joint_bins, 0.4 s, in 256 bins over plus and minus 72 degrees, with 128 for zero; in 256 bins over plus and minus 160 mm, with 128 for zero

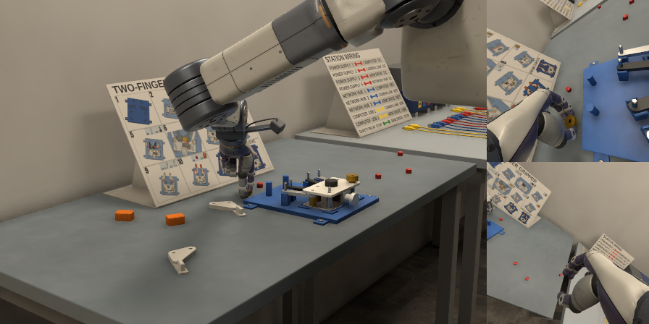R joints 65 124 -64 125 102 -49 5, 340 -500 1130, 0 1 -100, 100 0 0, 33, tips 15 23 124, 24 71 125, 7 70 125, -10 40 66, -21 39 60. L joints 59 23 -85 78 62 -40 2, 580 -1 818, 0 0 -100, -58 82 0, 18, tips 15 -29 124, 24 -63 125, 6 -62 125, -10 -40 60, -21 -40 54. Torso joints 759. Base. Camera -401 1024 1233, 67 -70 -24, -72 -69 -2

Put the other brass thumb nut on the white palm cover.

128 128 128 128 128 128 128 87 128 128 128 128 128 128 128 128 128 128 128 128 128 128 128 128 128 128 129 128 127 128 9 128 128 128 128 129 128 128 128 128 128 127 127 128 127 127 128 128 128 128
